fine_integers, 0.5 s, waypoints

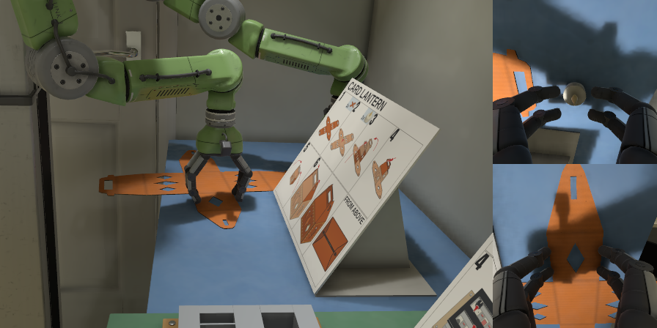R 286 -120 21, 0 0 -100, -100 -1 0, 71, tips 18 -43 146, 18 44 146, -18 44 146, -18 -43 146. L 598 -3 25, 0 0 -100, 100 1 0, 40, tips 18 29 130, 18 -27 129, -18 -27 130, -18 27 130. Base. Camera 89 -1147 436, 23 92 -31, 97 -22 6
28633,-11969,2084,22273,-22126,-18,7095,1842,-4343,14558,1842,4352,14617,-1842,4352,14617,-1842,-4325,14556,59763,-299,2524,-22093,-22254,-4,3994,1842,2871,13008,1842,-2724,12949,-1842,-2729,12965,-1842,2727,12950,0,0,0

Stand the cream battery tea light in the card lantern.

28678,-11250,1284,22202,-22240,-18,7052,1842,-4350,14555,1842,4322,14538,-1842,4323,14538,-1842,-4310,14540,59676,-327,358,-22198,-22159,2,3716,1842,2519,13045,1842,-2570,13029,-1842,-2573,13083,-1842,2573,13030,-5,1,1
